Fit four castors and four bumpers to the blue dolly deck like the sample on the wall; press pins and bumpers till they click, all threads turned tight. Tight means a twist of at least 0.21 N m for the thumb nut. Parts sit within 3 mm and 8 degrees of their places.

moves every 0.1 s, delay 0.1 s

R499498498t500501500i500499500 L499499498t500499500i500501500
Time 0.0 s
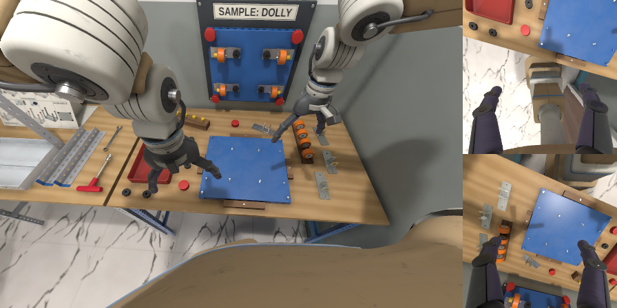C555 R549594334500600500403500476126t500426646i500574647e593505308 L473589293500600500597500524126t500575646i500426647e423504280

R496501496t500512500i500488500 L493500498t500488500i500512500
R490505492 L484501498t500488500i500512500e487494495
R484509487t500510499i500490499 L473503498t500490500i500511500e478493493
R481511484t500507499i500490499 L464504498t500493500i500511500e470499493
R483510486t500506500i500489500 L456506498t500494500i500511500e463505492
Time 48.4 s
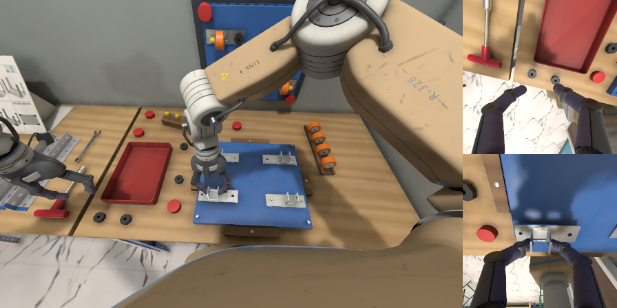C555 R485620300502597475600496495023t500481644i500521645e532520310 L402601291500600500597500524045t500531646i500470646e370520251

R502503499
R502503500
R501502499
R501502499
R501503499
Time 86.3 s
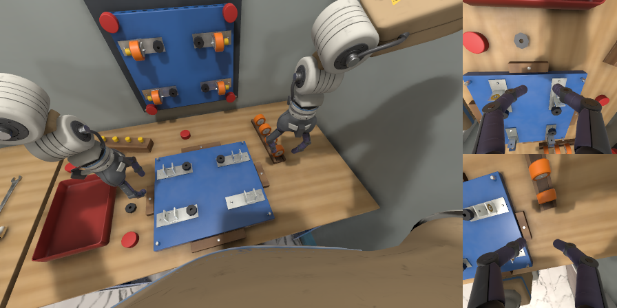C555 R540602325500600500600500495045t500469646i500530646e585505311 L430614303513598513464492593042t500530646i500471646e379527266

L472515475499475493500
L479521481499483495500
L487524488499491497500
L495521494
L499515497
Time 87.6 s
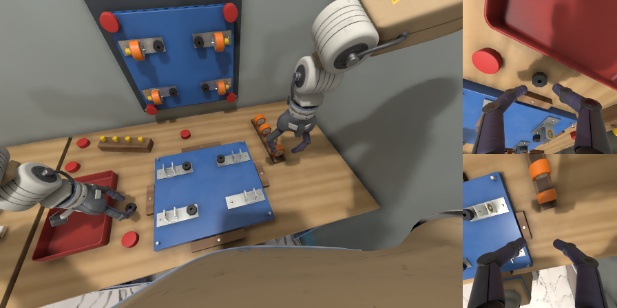C555 R540602325500600500600500495045t500469646i500530646e585505311 L417628292518597518431500572042t500530646i500471646e366537249

L502498501
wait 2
L501499499
hold
L501505499500504500500
L500513499500509499500
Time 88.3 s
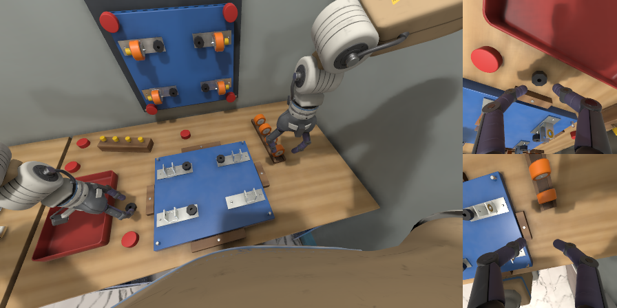C555 R540602325500600500600500495045t500469646i500530646e585505311 L418628293518597518431500572042t500530646i500471646e366537250

L500515499500509499500
L500512499
L500507499
hold
hold
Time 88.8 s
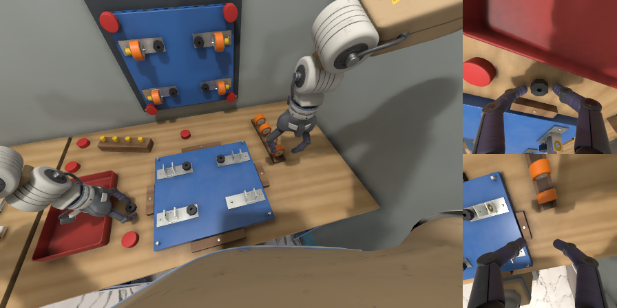C555 R540602325500600500600500495045t500469646i500530646e585505311 L417634293521597516439500579042t500530646i500471646e367541250

Lt500497500i500503500
Lt500496500i500504500
Lt500496500i500504500
Lt500496500i500504500
Lt500496500i500504500
Lt500496500i500504500
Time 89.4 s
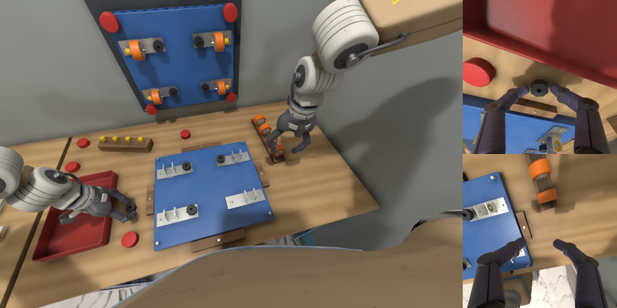C555 R540602325500600500600500495045t500469646i500530646e585505311 L417634293521597516439500579033t500525646i500475646e366541250

Lt500496500i500504500
Lt500498500i500501500
Lt500487495i500519493
L501499499t500471485i500542476
L501498499t500459473i500555456
L501491499t500460473i500554456
L501481499500501500500t500460473i500555455
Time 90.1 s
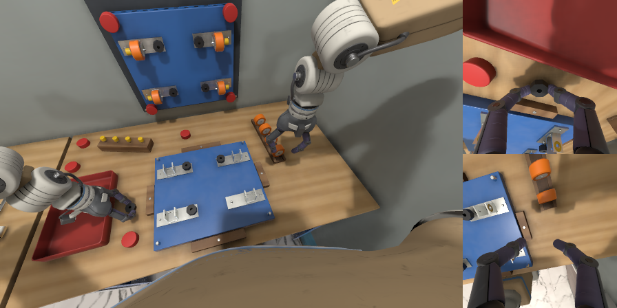C555 R540602325500600500600500495045t500469646i500530646e585505311 L417634293521597516439500579022t500519645i500480645e366541250

L504470500500503501500t500461474
L509462500500505501500t500461475e502475505
L524461500500508500500
L540463501500511500500
L552476502499512501500
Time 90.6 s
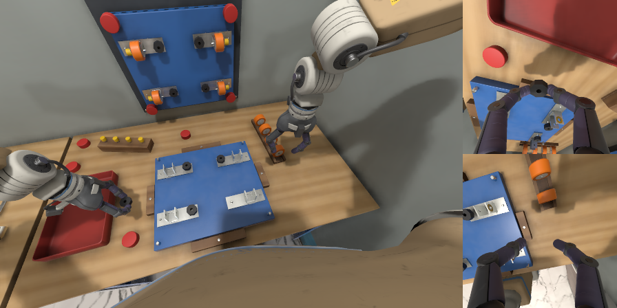C555 R540602325500600500600500495045t500469646i500530646e585505312 L422619293521597515445499583022t500518644i500480645e368532252

L560488502499514501500
L563496502499514500500
L562499501500514500500e547496540
L563499501500515499500
L563498501500515499500
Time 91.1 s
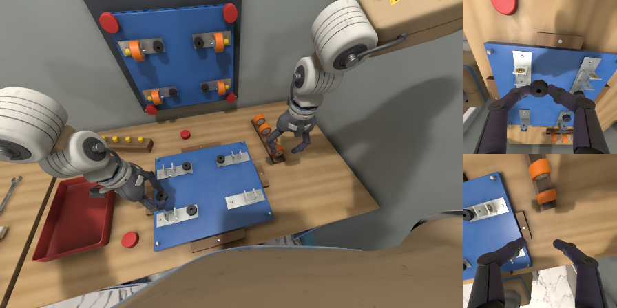C555 R539602325500600500600500495045t500469646i500530646e585505311 L453613294523597508467500594022t500518644i500480645e389527274

L563498501500514499500
L564499501501513499500
L558503501501510499500
L552508501501508499500
L539515500501506498500
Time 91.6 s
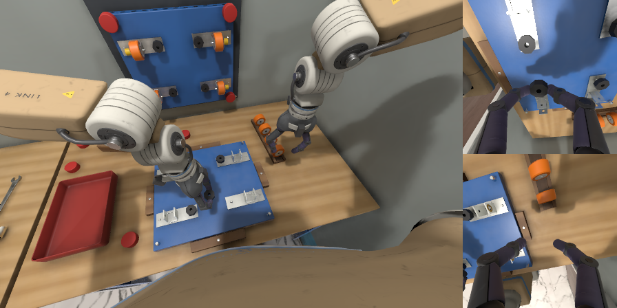C555 R539602325500600500600500495045t500469646i500530646e585505311 L486614295524597502490500600022t500518644i500480645e418528286

L525520500
L511520500
L503516499e506509501
L499509499500500500500
hold
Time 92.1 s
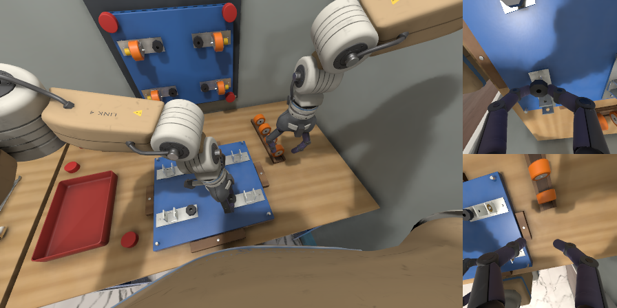C555 R539602325500600500600500495045t500469646i500530646e585505311 L499623295526597501496500600022t500518644i500480645e431535288

hold
hold
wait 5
L498499498
L498499497
hold
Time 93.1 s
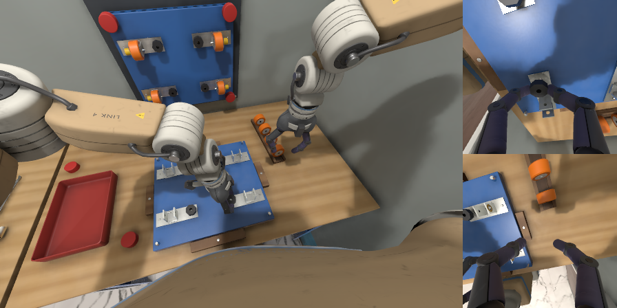C555 R539602325500600500600500495045t500469646i500530646e585505311 L498624295526597501496500600022t500518644i500480645e431535288

hold
L499499500499500500500
L499500501497500500500
L499501501
L499502499
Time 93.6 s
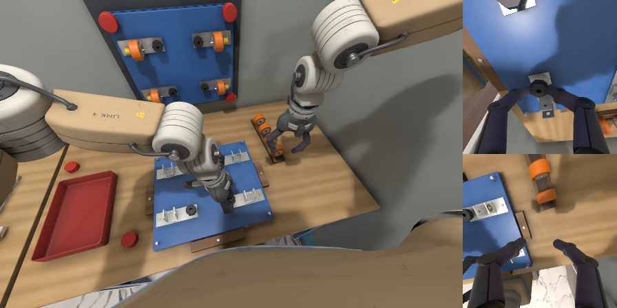C555 R539602325500600500600500495045t500469646i500530646e585505311 L498624295526597499496502600022t500518644i500480645e431535288

L499502498
L500502499
L500502499
L499502499500502500500
L498500498500510500500
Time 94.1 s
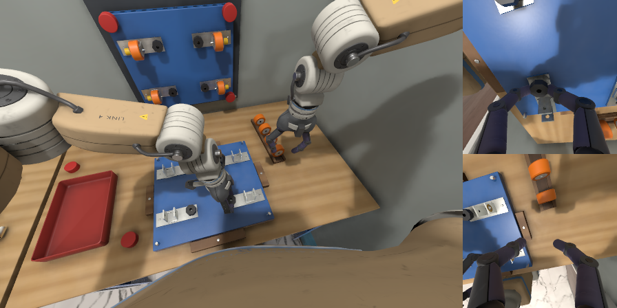C555 R539602325500600500600500495045t500469646i500530646e585505311 L498626296526597498496503600022t500518644i500480645e431537288

L498500498500518500500
L499501499500521501500
L499500499500523501500
L499500498500523500500t500462476i500555454
L499499498500521500500
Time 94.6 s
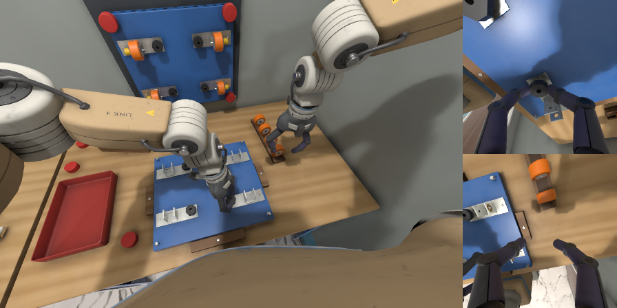C555 R539602325500600500600500495045t500469646i500530646e585505311 L498626296524597491525503597022t500518644i500480645e434535288

L498499498500514500500
hold
hold
L498499498t500469484i500547469
L498498498t500489496i500519493
Lt500501500i500499500
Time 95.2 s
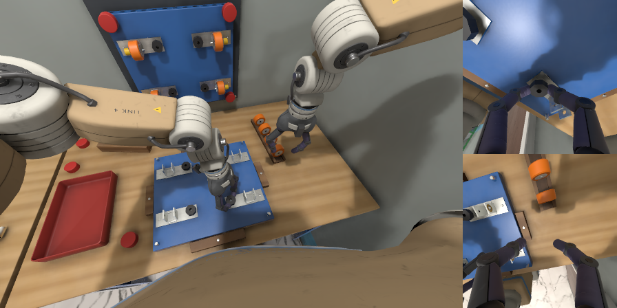C555 R539602325500600500600500495045t500469646i500530646e584505311 L498626296522597486544503590022t500519644i500480646e437533287

L498497498t500503500i500497500
L499492499t500502500i500497500
L499487499i500498500
L499483498
L500483498t500502500i500498500
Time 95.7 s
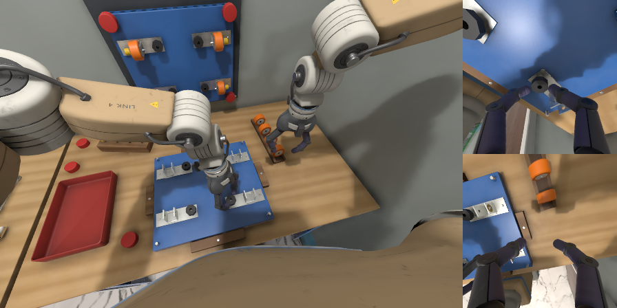C555 R539602325500600500600500495045t500469646i500530646e585505311 L498622295522597486544503590029t500522645i500476646e436531287

L500489499t500503501
Lt500503501i500498501
Lt500503501
hold
R497499499500499500500t500505500i500495500 L498498498500499501500t500495500i500506500
R489501500500494500500t500511500i500489500 L496495498498490502500t500495499i500507498
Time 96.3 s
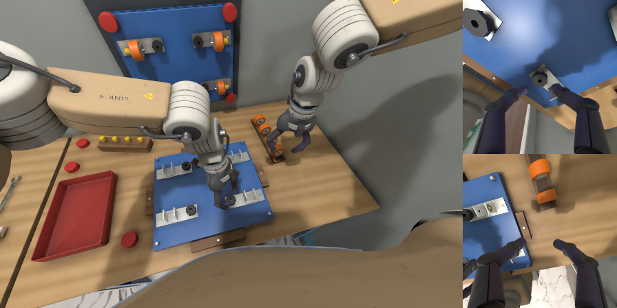C555 R539602325500600500600500496045t500469646i500530646e585505311 L498619295522597486544503590036t500526646i500474647e436529287

R479504502500488500500t500511500i500489500 L493491497496479504500t500481493i500527489
R467507504500478500500t500511500i500489500 L489492496495469506500t500496500i500504500
R459509505500469500500t500504499i500493499 L487493495495463508500t500500502i500499503
R455510506501462500500t500518492i500473488 L486495495494460508500t500503504i500495505
R453510507501456500500t500504499i500494498 L487497495494457508500t500499500i500501500e493503501
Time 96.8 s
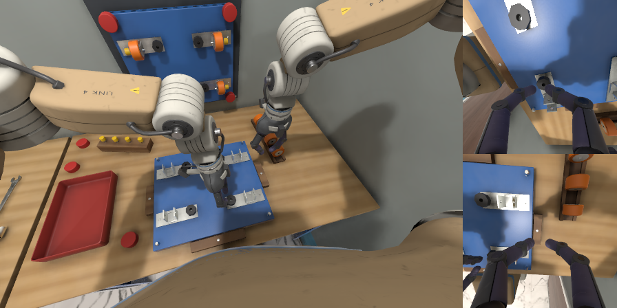C555 R524606328500600500594500533015t500484645i500515645e572507315 L493616294518598489496512599015t500517645i500485646e433529287

R454511507500454500500t500517493i500477488 L487498495495457508500t500480491i500528485e493502501
R455511507500456501500t500494504i500509505 L488498495496458508500t500499500i500501500e496495500
R458511506500461501500t500505499i500492498 L489498495496458507500t500491496i500514494e498496499
R460511506501467501500t500494503i500509505 L489498495496457507500t500506503i500490505e498492499
R465513505501477501500 L489499496497457506500i500491504e497494499
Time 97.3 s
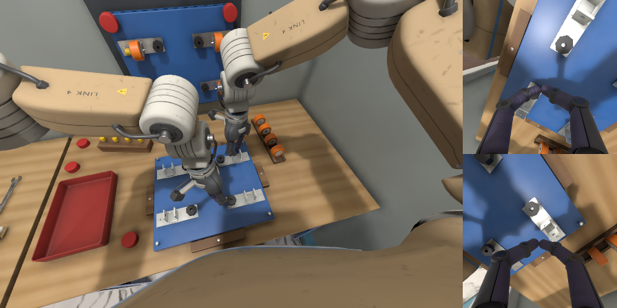C555 R500613332500600499544501590000t500491644i500505643e546512314 L487616292512599492425514564000t500509643i500496642e430529287

R472514503501486501500 L489499496497457506500e497494499
R483513502i500504501 L489498496498457506500e496497500
R492511500 L489498496498457505500e496495499
R497506499 L489499495499457505500e496494499
L489499495499456505500e498497499
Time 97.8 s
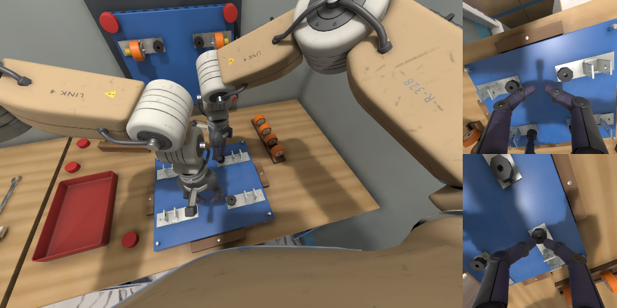C555 R490620334500600500527500596011t500486646i500514647e533519311 L481616291507600496401506490012t500515646i500486647e428526287

R501499499500500500500 L488500496500457504500e496495499
L487500496500458504500e496497499
L487501495500463504500e495502500
L488502495501470503500
L487503495501477502500
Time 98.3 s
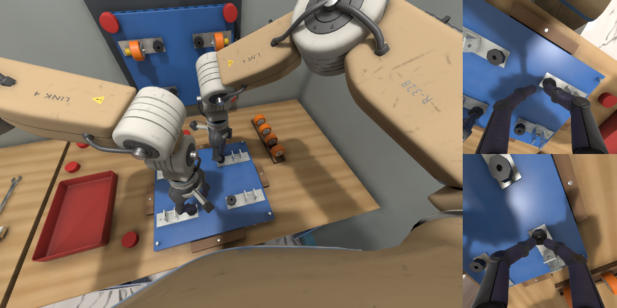C555 R490621334500600499527501596011t500486646i500514647e532520311 L474616289501600499434500425012t500515646i500486647e426524287

L486505495501484501500
R500498499 L489508496
L493509497500498500500
L497505498
hold
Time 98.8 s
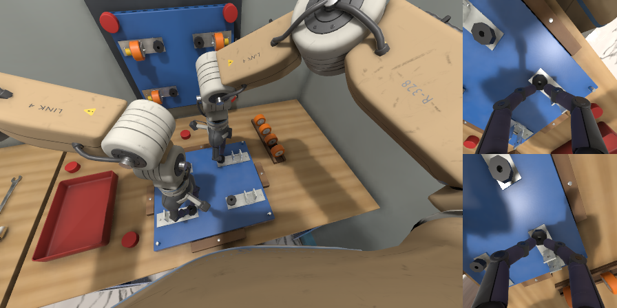C555 R490621334500600500527500596011t500486646i500514647e532520311 L469621288500600500449500414012t500515646i500486647e421528287

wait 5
L501499499
hold
L501499499
hold
hold
R501503498501486500500 L501502499500492500500
R501506498501473500500 L502506499500485500500
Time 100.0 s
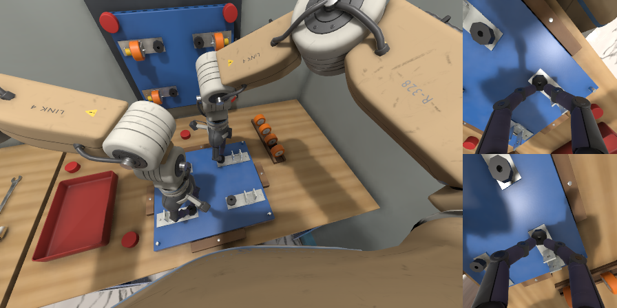C555 R490621334500600500527500596011t500486646i500514647e532520311 L469621288500600500449500414012t500515646i500486647e421528287

R500507498500480500500 L502508499500488501500
R500507498500497500500 L501507499501499501500
R501506498500524500500 L500506498500524500500
R501505498500547501500 L500505498499548500500e502496500
R501505498499559501500i500501502e506522507 L500505498499559500500t500495498i500505499e503492500
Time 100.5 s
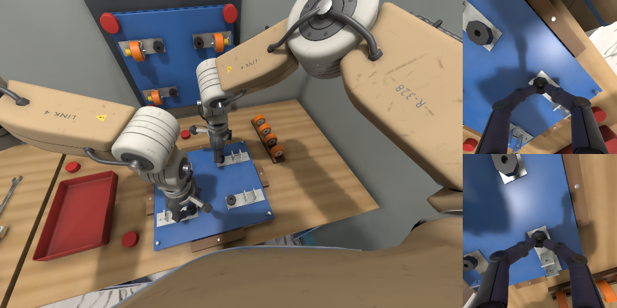C555 R489623335500600501526499597011t500485646i500513645e531521311 L469623289500600500441500419012t500516646i500487645e422530288

R500505498499561500500t500504498i500496499e504523507 L499505498500561500500t500488495i500515494e504493499
R500505498499561500500t500510496i500488496 L499505499500561500500t500481491i500524488e505494499
R500505498500561500500t500515494i500481492 L501504500500561500500t500478490i500526486e504494500
R501504499500561500500t500518492i500476489 L504502501500561499500t500503503i500487506e506492499
R502504499500562500500t500518491i500476488 L504502500500562499500t500505504
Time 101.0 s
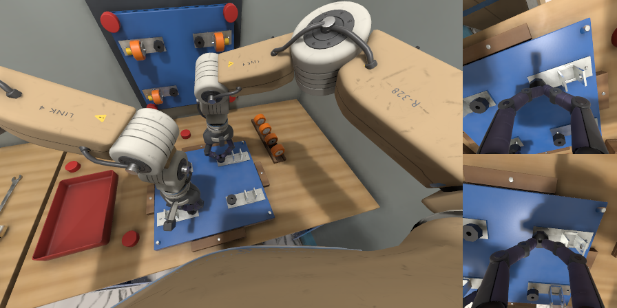C555 R489623335500600500598500520000t500490644i500504642e535529314 L468624288499600500401499517000t500511643i500500640e425525287

R506503499500562500500t500494503i500512506e503512503 L504502499500561499500
R506503499500562500500e501509502 L504503499500561500500t500506503
R505503498499562499500e497506500 L503504498500562500500i500491504
R503503498499562499500t500495502i500509503e495503499 L502504498499562499500t500506503i500491504
R503504498499561499500i500510504e497504499 L502504498499561499500i500489505
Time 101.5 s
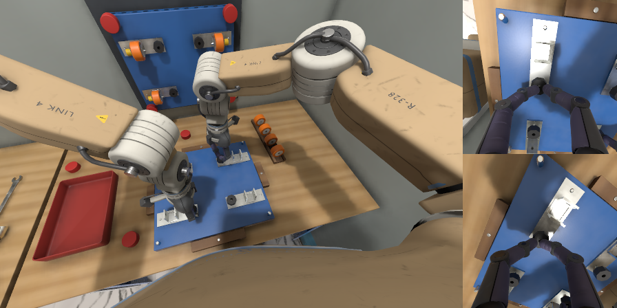C555 R489623335499600500560500420002t500488645i500507644e535534315 L469623289500600501472499596004t500513645i500492644e428519286

R503504498499562499500t500495502i500511504e497504499 L501504498499562500500t500506503i500488505
R503504498499562499500i500512504e497504498 L501504498499562500500t500507503i500487505
R503504497500562500500t500494502i500514504e499504500 L501504497499562500500i500486505e503501500
R502504497500562500500t500494503i500515505e500505500 L500504497500562500500t500508503i500485505e501504501
R502504497499562500500t500493503i500515505e499504500 L500505497500562500500i500484505e499507502
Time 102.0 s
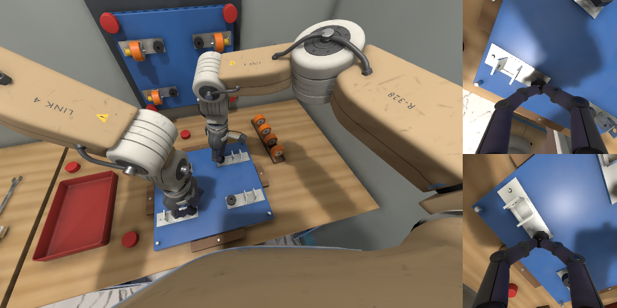C555 R489623335500600501455500411005t500487645i500509644e535534315 L469623289500600500574500567005t500513646i500491645e430515285

R502504497499562500500i500516505e499505499 L500505498500562500500t500508503e501505501
R502504497499562500500i500516505e499506500 L499505498499562500500t500509503i500483506e501505501
R501504497499563500500t500493502e499505500 L499505498499563501500i500482506e501505502
R500505498499561500500i500516505e498503499 L499505499500561501500i500481506e503503501
R500505499500561500500t500496501i500516506e498504499 L499505499500561500500t500510503i500480506e501504501
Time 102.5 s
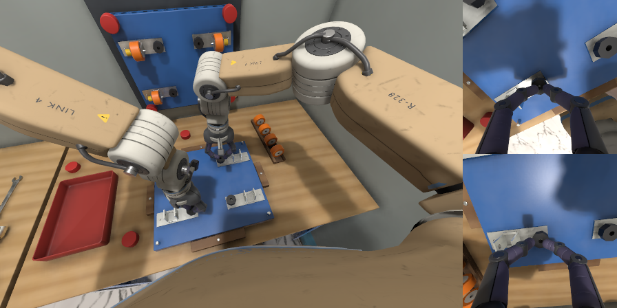C555 R489624335500600500400500503013t500482647i500512645e535534315 L469624289500600500592500461006t500513646i500490645e430515285

R500504499500561500500e499504500 L499505499500561500500e501504501
R500504499500562500500t500501500i500517506e499505500 L499505500500561500500i500479506
R501504500500559500500t500504499i500518507e500507500 L499505500500558500500t500497499
R501504500500537500500t500505499 L499504500500537500500t500493498i500478507
Rt500505499i500519507 Lt500493498i500477507
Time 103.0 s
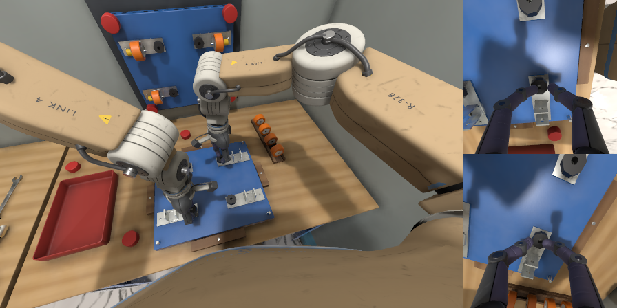C555 R489623335499600501453499588014t500481647i500512645e536535316 L469624289500600500512500401014t500520648i500489645e432513285

R501505500499503500500t500505498 L500504501500503500500i500476507
Ri500520506 Lt500497499i500476507
Li500475507
R502505500500501499500t500499500i500521506 Li500474507
R502500500 L500499501t500498498
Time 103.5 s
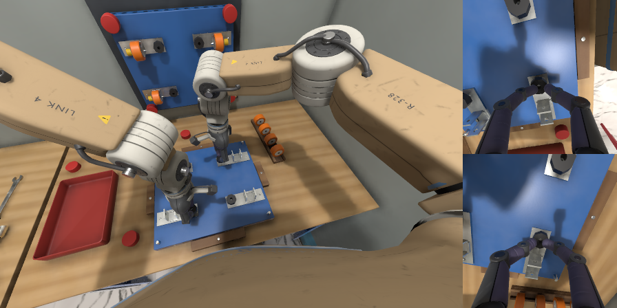C555 R489623335499600500458500591008t500487645i500512646e536535316 L469623289500600500506500400010t500515647i500489645e432512285

R502496500500497500500i500522506 L500495501500496500500t500498499i500473508
R501496501500476500500 L500496501500475500500t500499500
R501497499500453500500i500503500 L501497498499453500500t500501501i500507498
R500497497500441500500i500487496 L501498497500442500500i500519495
R500498497500439500500i500484496 L500499497500439500500i500519494
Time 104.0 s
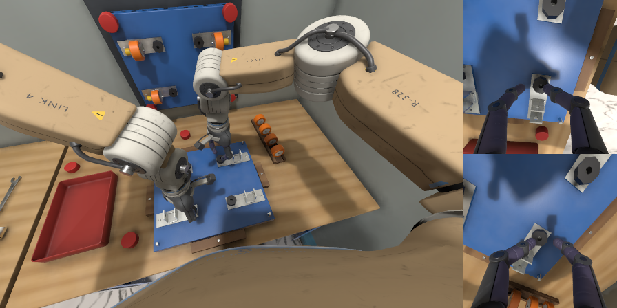C555 R490622334499600500422500563026t500486646i500529651e536532314 L469622288500600499550499413026t500514646i500471651e431513283

R500499498500438500500i500489497e494487496 L500499498500438500500
R501499499500439500500i500494498 L500499499500439500500i500505498
R501499499500439500500 L500499499500439501500
R501499498500440500500e495495497 L500499499500439501500i500501500e497508501
R501498499500441500500e497499498 L501499499501440500500
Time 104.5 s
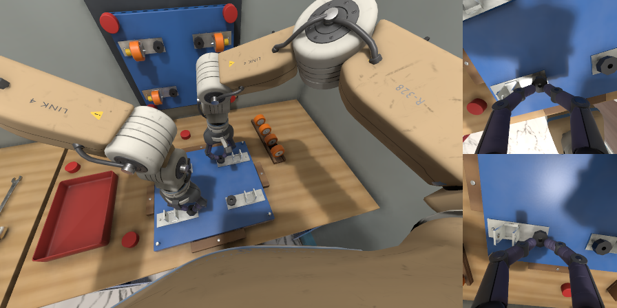C555 R490622334500600500410500456012t500486646i500514647e534526313 L469622288500600499600500509012t500514646i500485646e426519285

R501499499500440500500e499502500 L501499499501440500500
R500499499500439500500e497503499 L500499499500440500500
R500499499500440500500e497502499 L500500499500440500500
R500499499500440500500e497502499 L500500499500439500500
R501499499500439500500e499502500 L500499499500439500500
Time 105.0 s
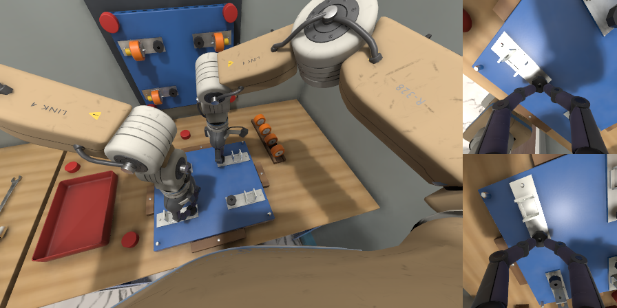C555 R490622334500600499500499400012t500486646i500514647e534525313 L469622288501600500536500593012t500514646i500486646e424523286

R501499498500439500500e499503500 L501499499500439500500
R501499499500440500500 L501499499500440500500
R501499499500440500500e497500498 L500499499500440500500e497506501
R500499498500439500500e500504501 L500499499500440500500e500500500
R500499498500440500500e500504501 L500499499500440500500
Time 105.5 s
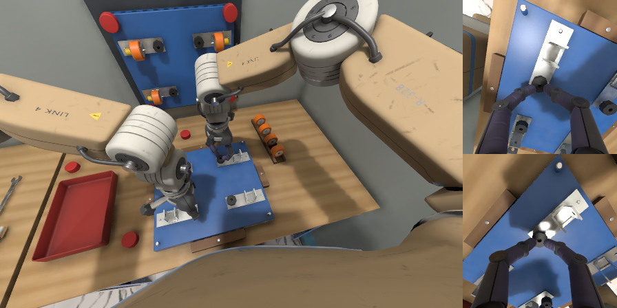C555 R490622334501600500590499457012t500486646i500514647e533525312 L469622288500600501431500572012t500514646i500486646e422528287

R501499499500440500500e501501501 L501499499500440500500e502500500
R501499499500440500500e500501500 L500499499500440500500e501498500
R501499499500440500500e501501501 L500499499500439500500
R500499499500439500500 L500499499500439500500e500501500
R500499499500440500500 L500499499500440500500e500499500
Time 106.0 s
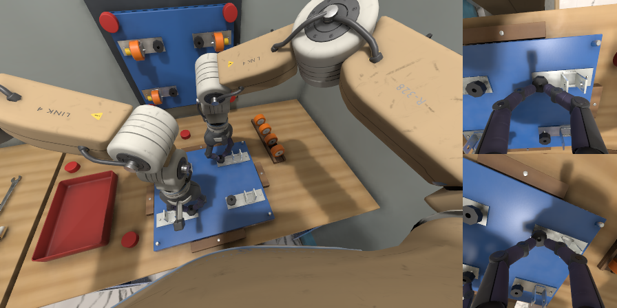C555 R490622334500600500578500563012t500486646i500514647e534525313 L469622288500600500405500469012t500514646i500486646e422528287

R501498499500440500500 L500499498500440500500
R501498499500443500500 L501499498500443500500
R501499498500465500500 L501499499500465500500
R501499498500486500500 L500499499500486500500e499499500
hold
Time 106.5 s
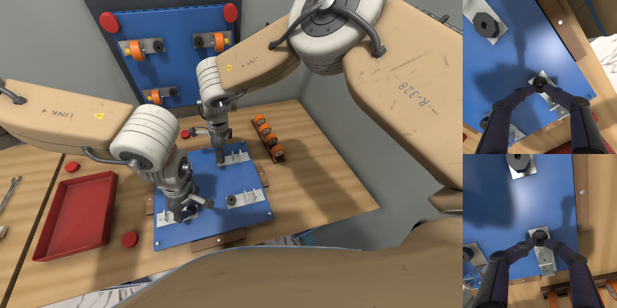C555 R490622334500600501502499600012t500486646i500514647e531520310 L469622288500600500462500407012t500514646i500486646e422530287

hold
R500504499 L501504499
R500508499500505500500 L501508499500505500500
R501506499500525501500 L500506499500525500500
R501505497499548501500 L500506498500548500500
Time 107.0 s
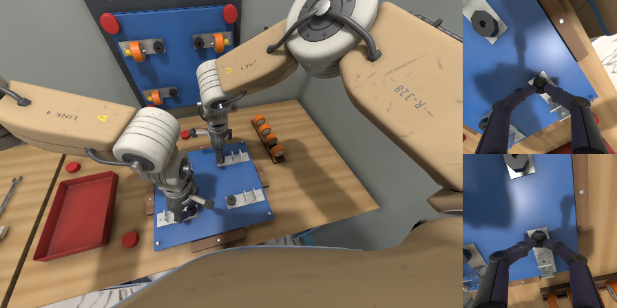C555 R490624335500600501508499600011t500485646i500513645e531521311 L469624289499600500457500410012t500515646i500487645e422531287

R500505498499559500500i500501502e506525508 L500506498500559500500i500499502
R500505498499561500500e505527507 L500505499499561500500e505493499
R500505498499561500500t500501501 L499505499499561500500e506492499
R500505498500561500500i500502503 L499506499500561500500t500498500
R500505498500561500500 L499506499500561500500i500498503
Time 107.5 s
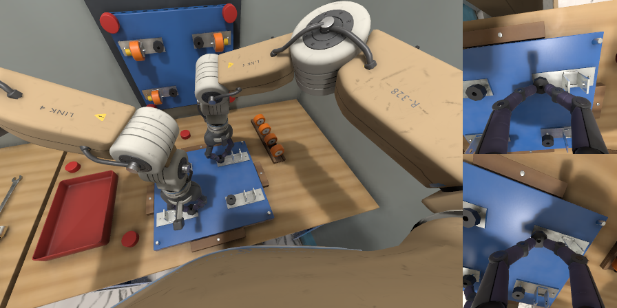C555 R489623335500600500591500541011t500485646i500513645e534529314 L469623289500600500400500494012t500516646i500487645e423526287

R500506499500562500500 L499506499500562500500t500497499
R500506499500562500500e501513501 L499506500500562501500e509493500
R501506500500561501500i500502503e500507501 L499506500501561501500i500497503e510492498
R501506500500562501500i500503503e501505500 L499506500501563500500e509493498
R501506500500562500500t500500499e500504499 L499506500500562500500i500497504
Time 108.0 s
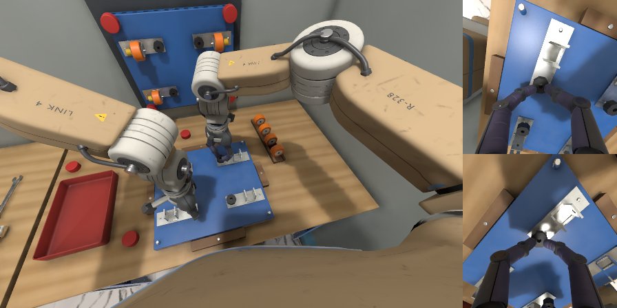C555 R489623335500600500577500436011t500485647i500513646e534534315 L469623289501600500451500587012t500516646i500487645e426520287

R501506500500563500500e500505501 L499506500500562501500t500497499
R501506500501562500500e500504501 L500506500501561501500t500496499
R501506500501562500500t500501500i500504503e500505501 L500506500501562500500i500496504
R501506500501561500500e500505500 L500506500501562499500e501504501
R502506500500561500500e500504500 L500506500501561500500e502506501
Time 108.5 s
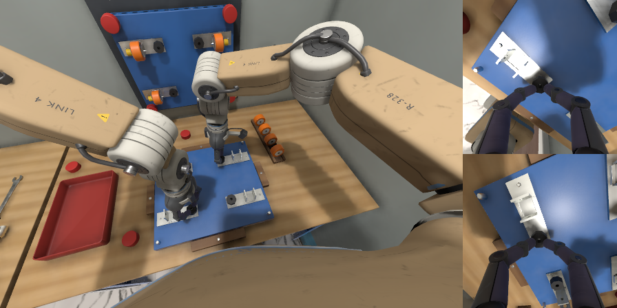C555 R489623335500600499475499403011t500485646i500513646e535534315 L469623289500600499558501581012t500515646i500486646e430515285

R502506500500562499500e500505500 L500507500501561500500e499508503
R502506500501562499500i500505504e499505499 L500507500501561499500
R502506500501561499500e500504500 L500507500500561499500e497507503
R503506499500562499500e500505500 L501507500500562499500i500496504e500507502
R503506499500562499500t500502499i500506503e500505500 L501507500500562499500e499507502
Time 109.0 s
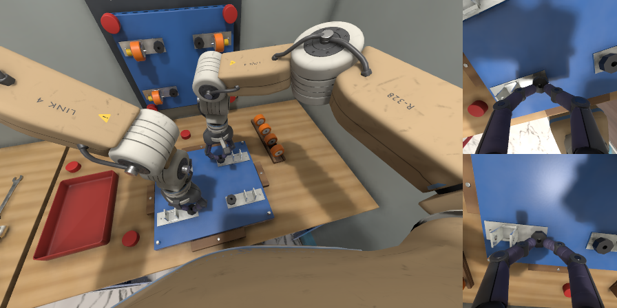C555 R489623335499600500402499480011t500485646i500513646e535534315 L469624289499600499599501484012t500515646i500487646e430515286

R503506499500562499500e499504500 L501507500500562499500e500506502
R503507499500562499500e498504499 L502507500500562499500i500495504
R503506498500562499500e499504498 L502507499500563499500
R503506498500558499500i500507504e498508500 L502507499499558499500i500494504
R502506498499536500500e499507500 L502507499499536499500
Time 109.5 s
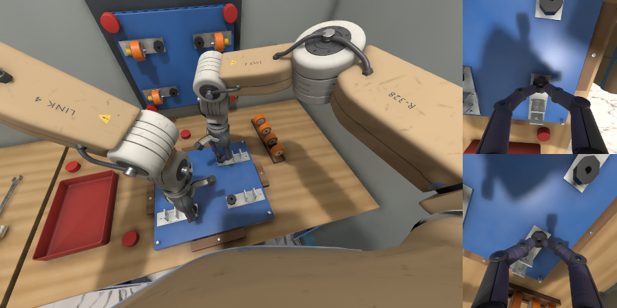C555 R489623335499600501439499579011t500485646i500513646e536534315 L469623289499600501528501404011t500515646i500487646e432513285

R502506498499515500500i500507504e499506500 L502506498499515499500t500495498i500493504
hold
Ri500508504 L502506498499501500500i500492504
Lt500494498i500492504
R502505498t500503499i500509504 Li500491504
